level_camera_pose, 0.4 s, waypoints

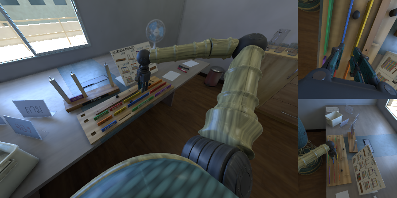R -45 449 583, -8 99 9, -66 -12 74, 28. Camera 544, 0 69 72, 100 0 0
R489612396492599509434488574028

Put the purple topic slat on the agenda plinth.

R526618409499600501431499573028
